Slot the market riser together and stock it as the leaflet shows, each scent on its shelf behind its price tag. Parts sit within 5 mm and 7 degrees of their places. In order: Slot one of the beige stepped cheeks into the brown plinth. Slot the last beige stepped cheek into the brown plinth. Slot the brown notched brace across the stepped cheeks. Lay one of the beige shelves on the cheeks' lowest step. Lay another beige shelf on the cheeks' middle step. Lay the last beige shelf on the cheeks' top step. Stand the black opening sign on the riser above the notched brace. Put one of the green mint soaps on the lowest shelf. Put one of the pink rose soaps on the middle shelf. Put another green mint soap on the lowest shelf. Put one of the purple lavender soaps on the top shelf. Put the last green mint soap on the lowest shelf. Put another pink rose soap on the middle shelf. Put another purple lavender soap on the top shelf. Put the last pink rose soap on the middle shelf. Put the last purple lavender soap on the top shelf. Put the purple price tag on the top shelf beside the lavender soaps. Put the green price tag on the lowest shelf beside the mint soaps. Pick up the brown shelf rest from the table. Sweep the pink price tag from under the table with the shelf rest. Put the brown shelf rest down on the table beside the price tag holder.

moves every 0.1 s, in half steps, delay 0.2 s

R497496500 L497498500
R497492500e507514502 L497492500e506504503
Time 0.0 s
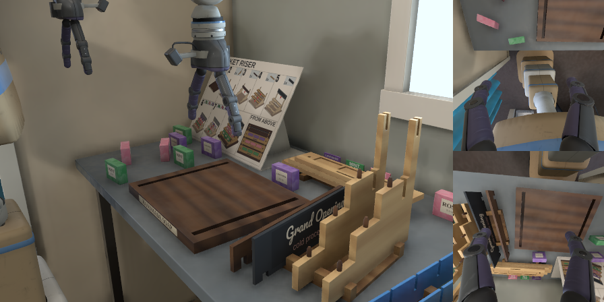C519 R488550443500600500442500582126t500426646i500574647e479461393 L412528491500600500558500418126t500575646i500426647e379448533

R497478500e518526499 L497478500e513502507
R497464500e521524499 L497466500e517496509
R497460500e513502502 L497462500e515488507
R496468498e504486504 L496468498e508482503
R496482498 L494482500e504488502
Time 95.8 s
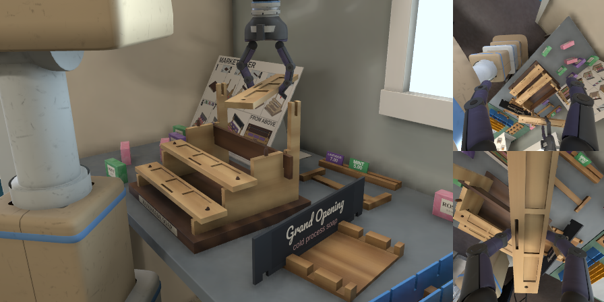C519 R515542482500600501594500465052t500466646i500535646e549448447 L415491482500600500520500598126t500575646i500426647e364416494

R444476496500432500500
R444492496500434500500
R446510499499436501500
R453542498499444501500e465520536
R465570498500458500500e468550533
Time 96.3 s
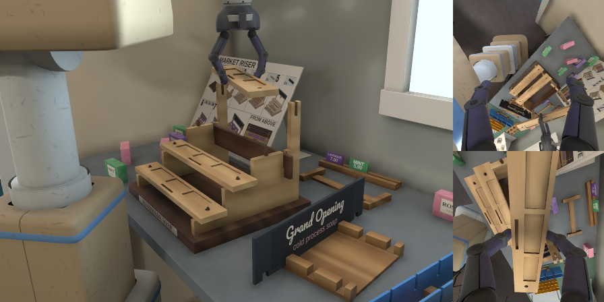C519 R501537482500600500596500529052t500466646i500535646e541444455 L415491482500600500520500598126t500575646i500426647e364416494

R479584498500476500500
R492584497
R499570496501498501500
R500552497
R500526497
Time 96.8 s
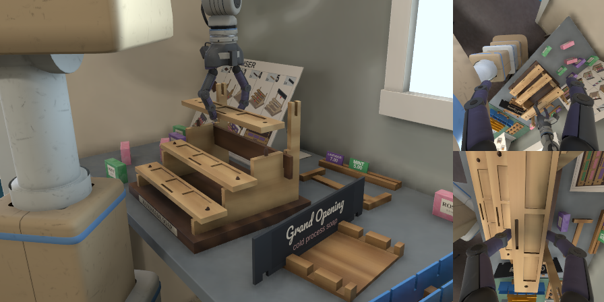C519 R495558482500600499585500553052t500466646i500535646e534457463 L415491482500600500520500598126t500575646i500426647e364416493

R500506497501502499500
hold
hold
R497500497
R499504499500502503500
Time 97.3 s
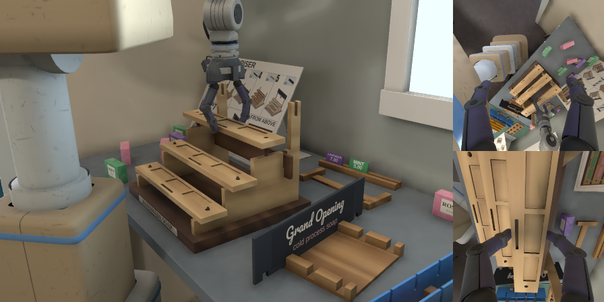C519 R495563482500600500585500553052t500466646i500535646e534462463 L415491482500600500520500598126t500575646i500426647e364416493

R499506499
R499506499
R497506497
R497506497
R497508497
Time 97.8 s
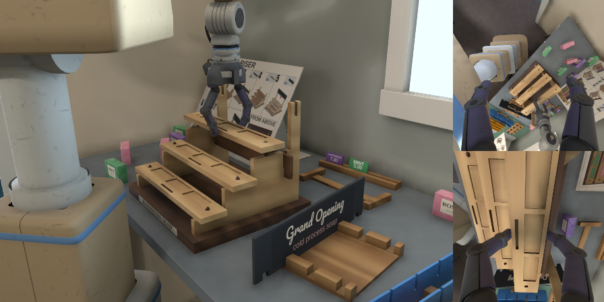C519 R495565482499600499585501553052t500466646i500535646e534463463 L415491482500600500520500598126t500575646i500426647e364416494

R497510500
R497508500
R499506499
R497504497
R497504497
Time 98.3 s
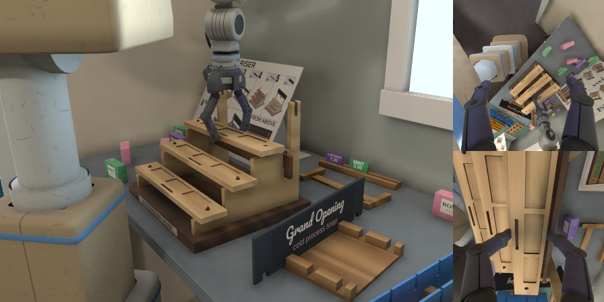C519 R495569482499600499585501553052t500466646i500535646e533465463 L415491482500600500520500598126t500575646i500426647e364416494

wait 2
Rt500514497i500480496
R496496498t500505499i500493499
Rt500499500i500501500
Rt500497500i500503500
Rt500495500i500504500
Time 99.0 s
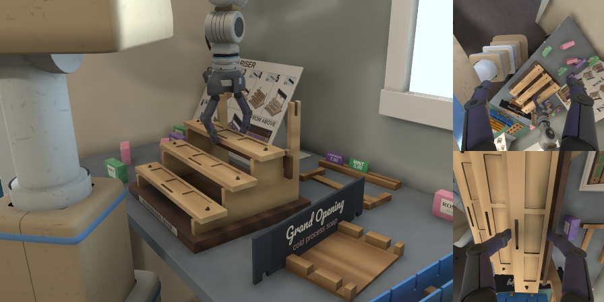C519 R495570482499600499585501553053t500466646i500535646e533466463 L415491482500600500520500598126t500575646i500426647e364416494

R499494499t500493500i500505500
R499484499t500495500
R497474497i500502500
R497470497
R499472499
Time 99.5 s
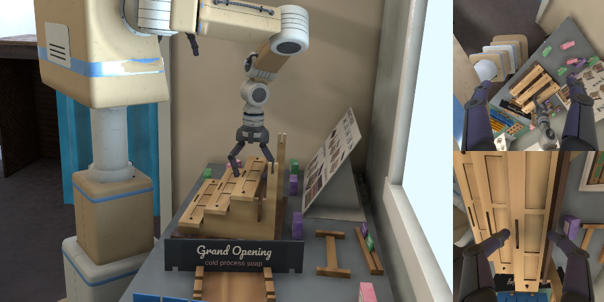C517 R525619577499600500598501481065t500459646i500541646e541516536 L467541631500600500582500558126t500575646i500426647e437467674

R498482500
hold
hold
hold
hold
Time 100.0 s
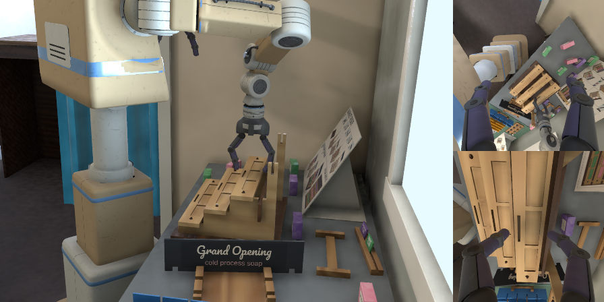C517 R525614577499600500598501481066t500458646i500541646e541513535 L467541631500600500582500558126t500575646i500426647e437467674

R496478496500502500500t500506500i500494500
R493462486500508500500t500512500i500488500
R485466453500526500500t500512500i500488500
R476478419500544500500t500512500i500488500
R472486394498558500500t500512500i500488500
R472494386498564500500t500508500i500492500e493498401
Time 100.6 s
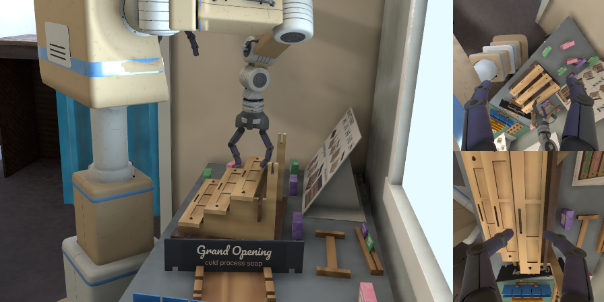C517 R524609572499600501596501472048t500468646i500533647e542510530 L467541631500600500582500558126t500575646i500426647e437467674

R472502382498566500500t500504499i500493499
R474508386498564500500t500503500i500496500
R474518386498564500500t500505499i500493498
R476528387498566500500t500510497i500486495
R480536391498564500500t500502499i500497499
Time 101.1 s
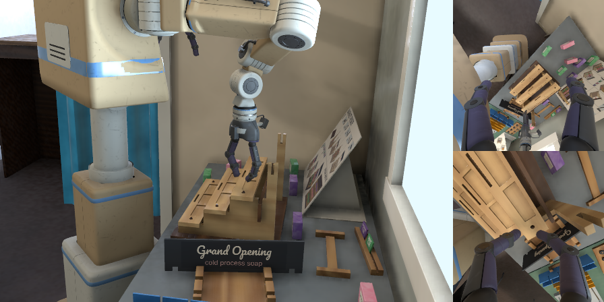C517 R518608541500600501564501423025t500479645i500521646e538511500 L467541631500600500582500558126t500575646i500426647e437467675

R484546395500560500500t500505499i500492498
R487554407500552498500t500495502i500507503
R490558423500544498500t500496502
R496552458500526498500
R499542488e505518510
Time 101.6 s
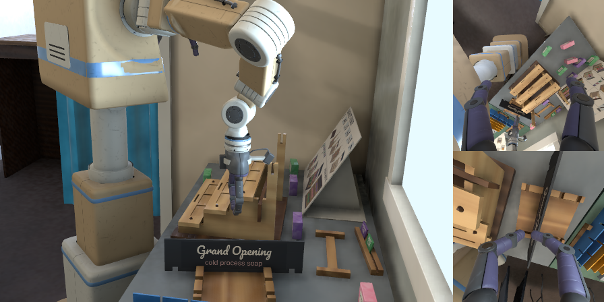C517 R513620512500600500511500401010t500486644i500512644e519514471 L467541630500600500582500558126t500575646i500426647e437467675

R498524500
hold
hold
hold
R498510502t500505500i500496500
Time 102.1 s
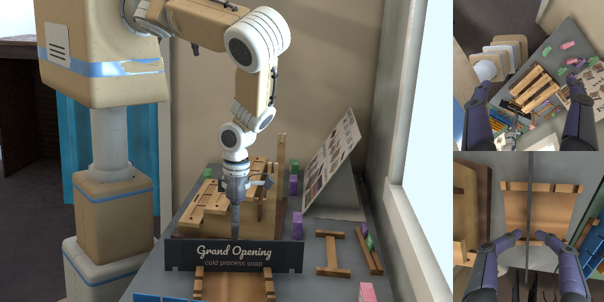C517 R513630507500600500500500400021t500481646i500518646e518517471 L467541631500600500582500558126t500575646i500426647e437467675

R498524502
R498526502t500505500
R498522502t500505500i500496500
R496514500t500505500i500496500
R496506500t500505500
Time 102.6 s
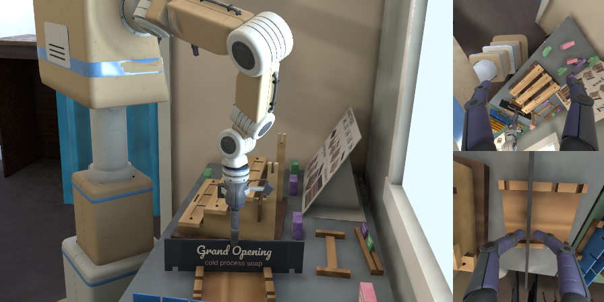C517 R513634507500600500500500400013t500486646i500515646e520519473 L467541631500600500582500558126t500575646i500426647e437467675

Rt500505500i500496500
Rt500505500i500496500
Rt500503499i500496499
Rt500508496i500487494
Rt500514492i500478488
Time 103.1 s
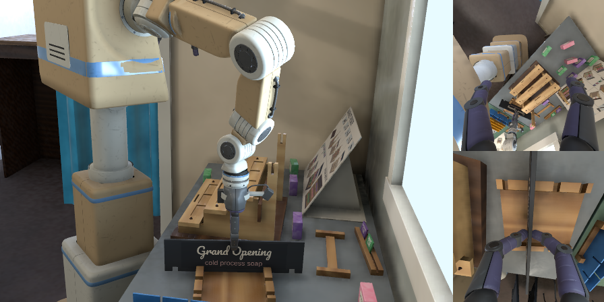C517 R513637507500600500500500400003t500492647i500512647e521521474 L467541631500600500582500558126t500575646i500426647e437467675

R498494500t500516491i500476487
R498478502t500516491i500475487
R498456502500498500500
R508434504498494498500t500515492
R520420507498484496500
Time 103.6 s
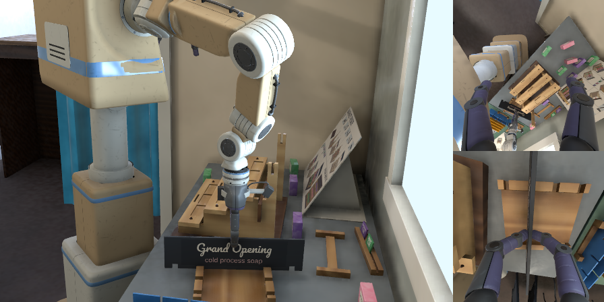C517 R513634507500600500500500400000t500494645i500510646e521520473 L467541631500600500582500558126t500575646i500426647e437467675

R549416521496464492500
R574416534493444486500
R584418545491436483500
R583416553489434483500
R575416564485434485500
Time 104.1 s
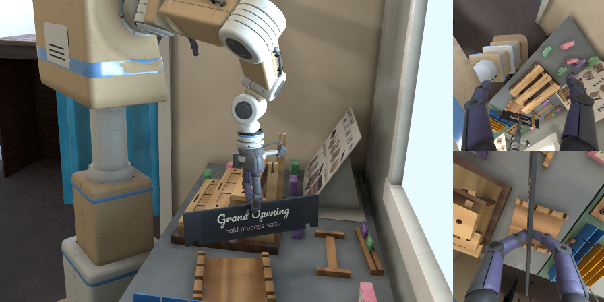C517 R526613512509600499531496405000t500494645i500510646e517512468 L467541631500600500582500558126t500575646i500426647e437467675

R562418574483438485500
R547420587485442485500e573466594
R535422596485444487500e570432614 Le502500496
R522426603483450487500e561410634
R506432608483456489500e540398652
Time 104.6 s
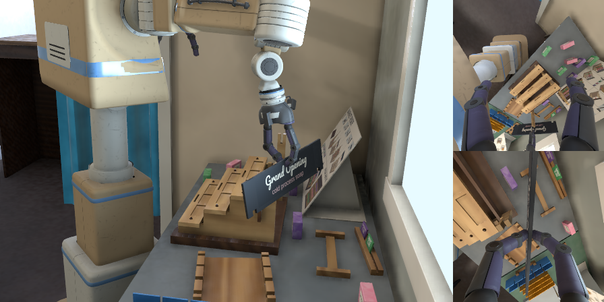C517 R544592532523597497577479439000t500494645i500510646e530508484 L467541631500600500582500558126t500575646i500426647e437467675

R488438613484462491500e513392661
R476446611486470493500e488404654
R468454610490476495500e472426641
R463468598492480498500e463446620
R472498565496488500500e476480581
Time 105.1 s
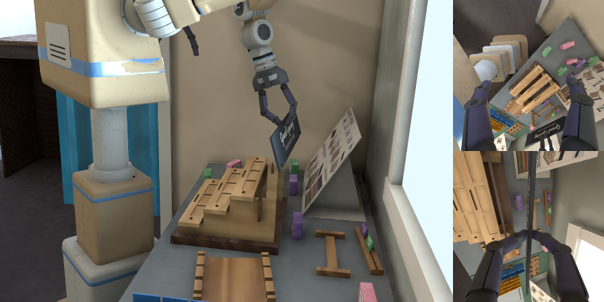C517 R543576562534594493590465474000t500494645i500510646e538481524 L467541631500600500582500558126t500575646i500426647e437467675

R484524531500494500500e493512546
R493522510
hold
hold
R496496500
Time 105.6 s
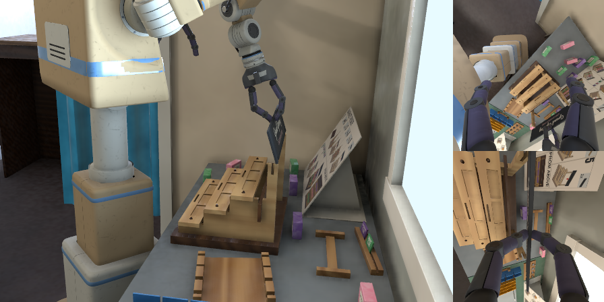C517 R539577574535593493592464483000t500494645i500510646e532477544 L467541631500600500582500558126t500575646i500426647e437467674

hold
R494496502498500500500
R494498500498500502500
R494500500
R496504500
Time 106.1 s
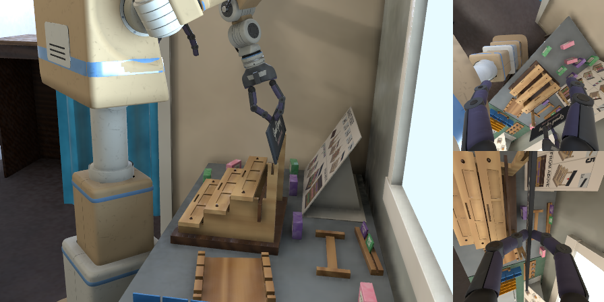C517 R538577574535593493592464483000t500494645i500510646e532477544 L467541631500600500582500558126t500575646i500426647e437467674

R496504500
R496504500
R496504500
R498504500
hold
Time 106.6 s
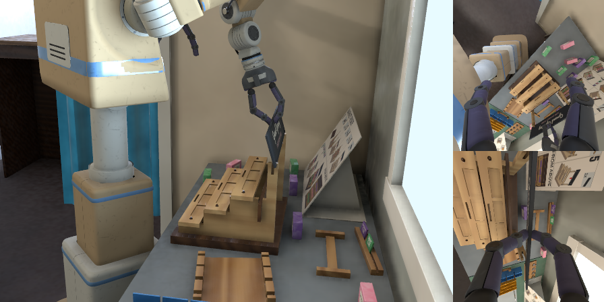C517 R538579574534594493592465483000t500494645i500510646e533478545 L467541631500600500582500558126t500575646i500426647e437467674

hold
hold
hold
R496500500
R494504500500502498500
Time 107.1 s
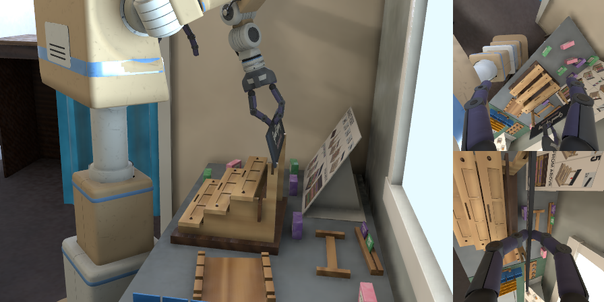C517 R538580574534594493592465483000t500494645i500510646e533479545 L467541631500600500582500558126t500575646i500426647e437467674

R490504501
R490502501500500500500
R498500500504500508500
R508500498505500518500
R514502495505500524500
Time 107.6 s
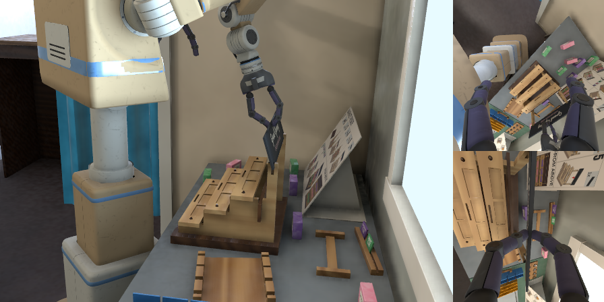C517 R537581574534594493592465482000t500494645i500510646e533480547 L467541631500600500582500558126t500575646i500426647e437467674

R516506495505500524500
R514510497505500520500
R510514497503500518500
R506516498503500516500
R506516498503500512500
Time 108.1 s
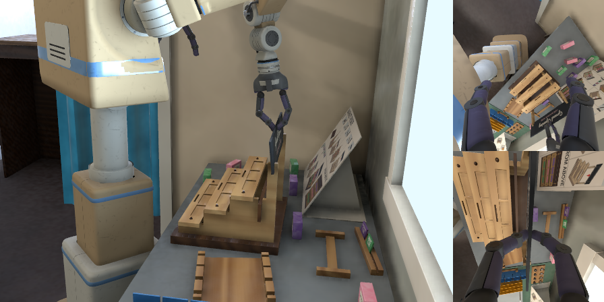C517 R541583574514599497597485481000t500494645i500510646e537482534 L467541631500600500582500558126t500575646i500426647e437467674

R504512498502500508500
R500508498502500506500
hold
hold
R496500502
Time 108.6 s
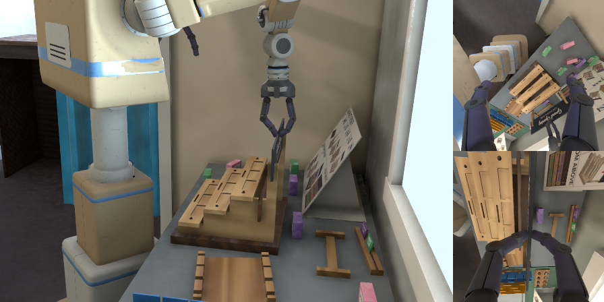C517 R543587573504600499598495481000t500494645i500510646e539487529 L467541631500600500582500558126t500575646i500426647e437467674

hold
Rt500511495i500481491 L498494500t500495500i500506500
R496498500t500504498i500493497 L502478500t500488500i500512500e488480491
R496496500t500499500i500501500 L512464499t500488500i500512500e481462479
Rt500497500i500503500 L546468497t500490500i500511500e490456455
R496496500t500496500i500504500 L584484497t500493500i500511500e508464430
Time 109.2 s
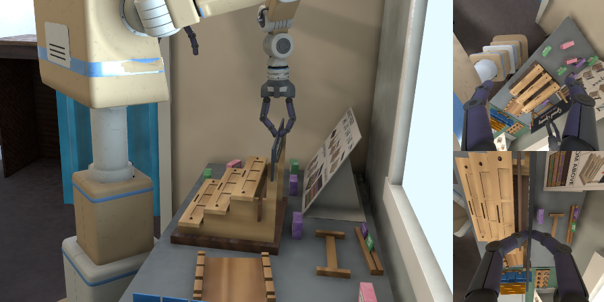C517 R543587573505600499598495481001t500493645i500510646e539487529 L467540631500600500582500558121t500569646i500432647e436465674

L606496496t500495500i500511500e525480413
R498492500 L602508498t500495500i500511500e537504418
R496478500t500496500i500500501 L568522500t500494500i500511500
R494462500 L532530500t500493500i500511500
R492442502 L508522500t500492500i500511500
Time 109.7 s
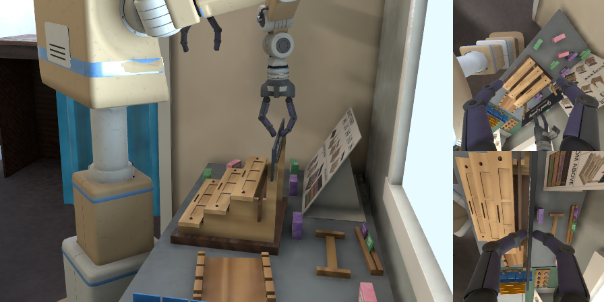C517 R543587573505600499598495481009t500489646i500515646e539486529 L489537630499600500582501558091t500557646i500449647e440458655

R494434502 Lt500492500i500512500
R496456500t500499501 Lt500492500i500512500
Ri500501500 Lt500492500i500512500
R500496500t500499500 Lt500492500i500505500
Lt500489500i500506500
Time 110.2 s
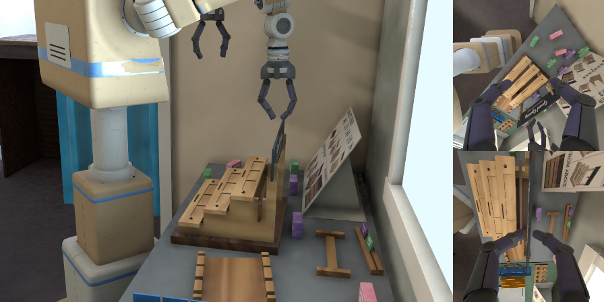C517 R542575573505600499598495481013t500485646i500514647e537479526 L494541630500600500582500558064t500545646i500465647e443461653

Lt500488500
L494498502t500492500i500501500
Lt500494498i500511497
R496498500 Lt500496500i500501500
Lt500494499i500508498
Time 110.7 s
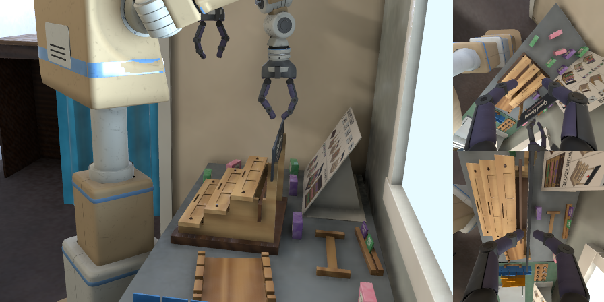C517 R543575573505600499598495481014t500484646i500515647e537479526 L494541630500600500582500558041t500530646i500473647e443461653

R496500500 Lt500498501i500496501
hold
Li500496501
hold
hold
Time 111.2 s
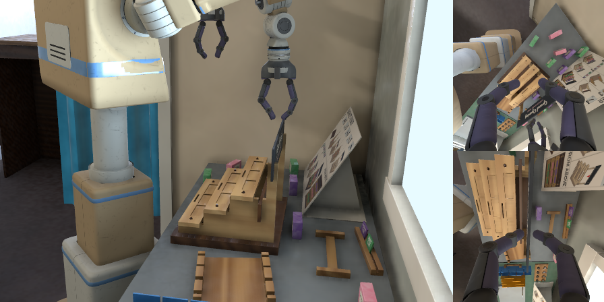C517 R542575573505600499598495481015t500484646i500515647e537480526 L494541630500600500582500558033t500525646i500476646e443461653

B500500498
B499500492
B498500484
B498500475
B497499467
B496499459
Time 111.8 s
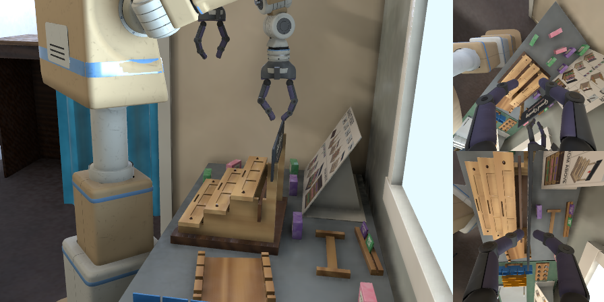C517 R542575570505600498598495478015t500484646i500515647e535479523 L495541628500600500583500556035t500526646i500475647e445461652

B495500451
B495500444
B494499437
B494499432
B493499427
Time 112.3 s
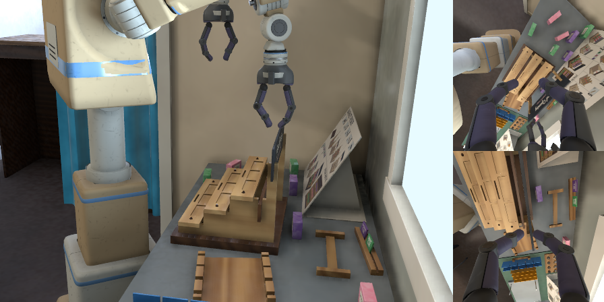C517 R537575549504600498593495463015t500484646i500515647e523479504 L501541614500600500591500541035t500526646i500475647e455461647

B493499424
B492499421
B492499420
B492499418
B492499418
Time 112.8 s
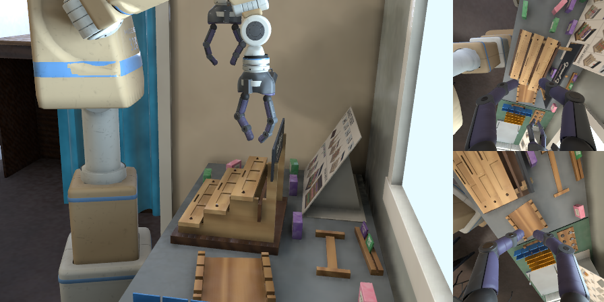C517 R522575517504600497579495439015t500484646i500515647e496479478 L505541589500600500599500515035t500526646i500475647e470461633

B493499421
B493500423
B493500424
B493499427
B494499434
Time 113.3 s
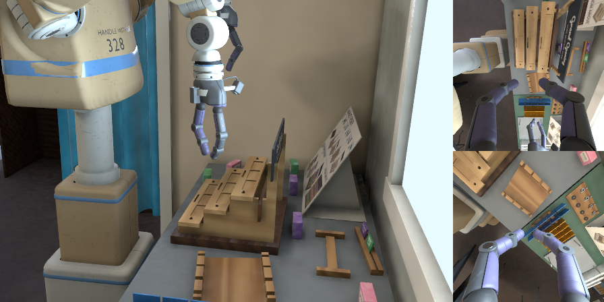C517 R496575488502600496557495418015t500484646i500515647e459479458 L501541562500600500599500484035t500526646i500475647e481461615

B494499440
B495499446
B495500452
B496500459
B497499467
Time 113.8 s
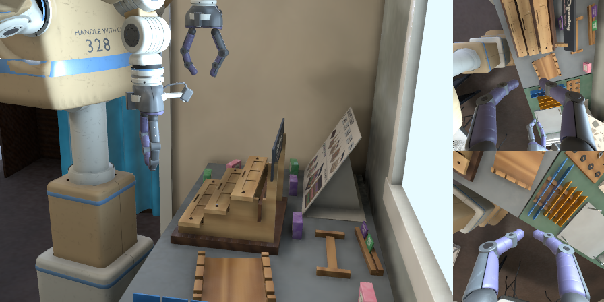C517 R469575471501600495534495406015t500484646i500515647e426479451 L492541541500600500592500460035t500526646i500475647e486461597

B498499475
B498500484
B499500492
hold
hold
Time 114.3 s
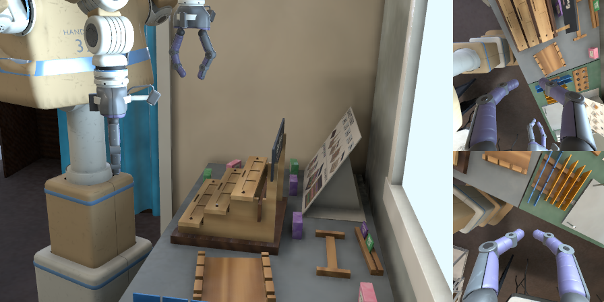C517 R455575465501600495524495403015t500484646i500515647e410480451 L486541533500600500587500450035t500526646i500475647e486461589

hold
hold
hold
L503492514
L510492529500498500500
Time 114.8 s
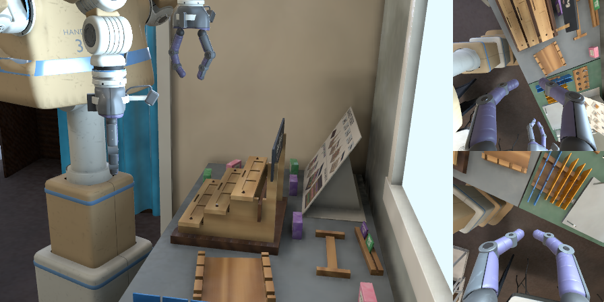C517 R455575466501600495523495403015t500484646i500515647e410480451 L486541533500600500586500450035t500526646i500475647e486461589

L521520551500494500500
L530554572500492500500
L533576588500492500500
L529578592500492500500
L525578596500490500500
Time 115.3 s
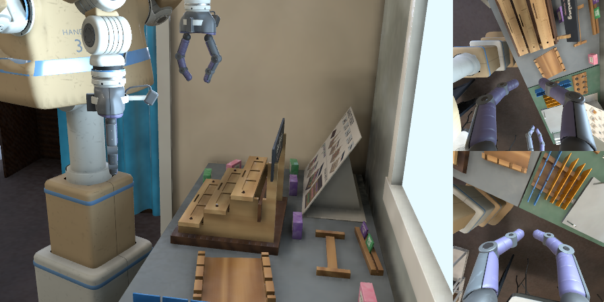C517 R454575466501600495523495403015t500484646i500515647e410479451 L491546543501600500588499453035t500526646i500475647e496463597

L519578595500488500500e553540559
L515580599500488500500
L513578599502488500500
L510580603502488500500
L506576601500488500500
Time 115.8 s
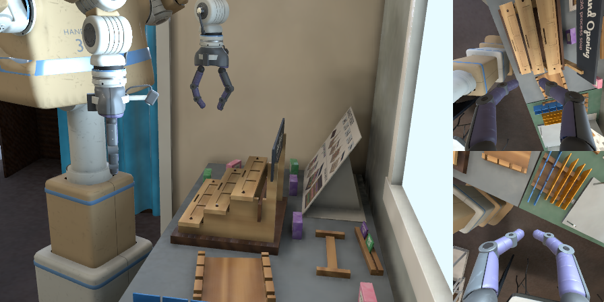C517 R455575466501600495523495403015t500484646i500515647e409479451 L497569568500600499592499462035t500526646i500475647e512474614

L500574600500488500500
L498574600500488500500
L494576602500488500500e513582585
L492576600500488498500e503596596
Re502506500 L490574602500488498500e488594610
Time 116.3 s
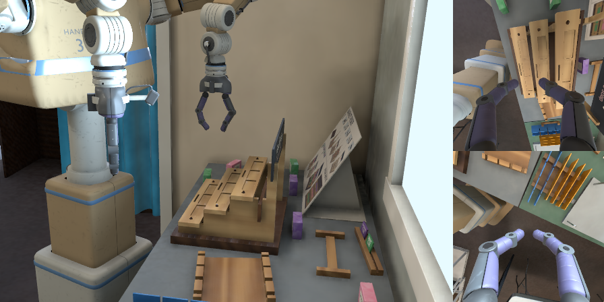C517 R455575466501600495523495403015t500484646i500515647e409479451 L499591595500600499596500473035t500526646i500475647e521491634

L488572602500486500500e467582620
L486572599500486500500e447572617
L482572599500486498500
L480574601500486498500
L480572599500486498500
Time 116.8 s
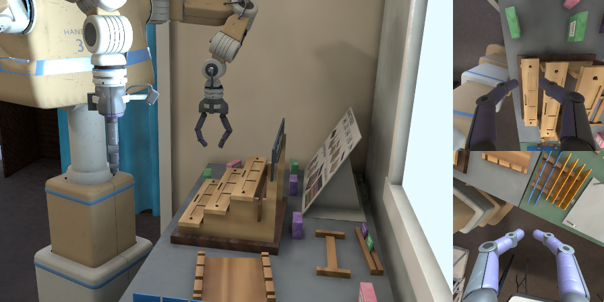C517 R455575466501600495523495403015t500484646i500515647e409480451 L497612622499600500599501485035t500526646i500475647e515514665

L481572587498488500500
L484574573498490498500e456520542
L490564543
L495548518
L498524502
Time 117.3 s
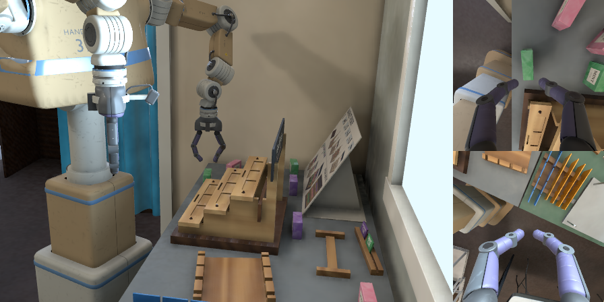C517 R455575466501600495523495403015t500484646i500515647e409480451 L492633648500600500600500496035t500526646i500475647e499521685

hold
L496498496
L496498498500498500500
hold
hold
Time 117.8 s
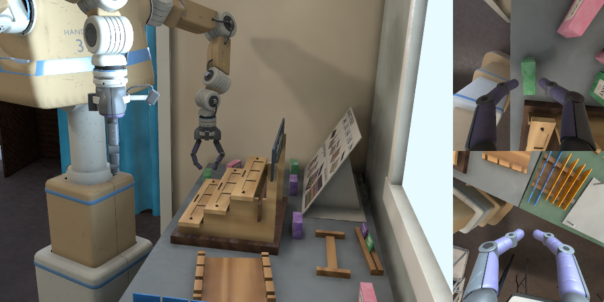C517 R455575466501600495523495403015t500484646i500515647e410480451 L492640650500600500600500497035t500526646i500475647e499524684

hold
L498496498
L498498496t500494500i500505500
L500504494500502500500
L500516496t500494500i500505500
L500532498t500494500i500505500
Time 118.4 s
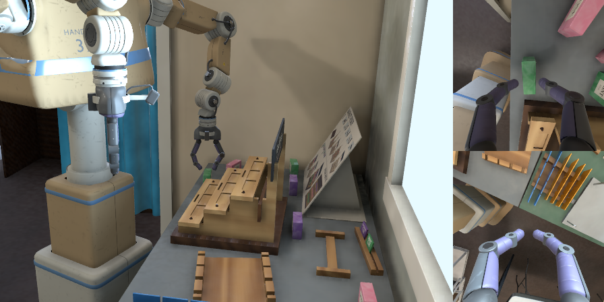C517 R455575466501600495523495403015t500484646i500515647e410480451 L492640650500600500600500498033t500525646i500475647e499525684

L498532498t500494500i500505500
Lt500496499i500505499
Lt500490496i500516494
Lt500483492i500526488
L498488500t500480491i500529486
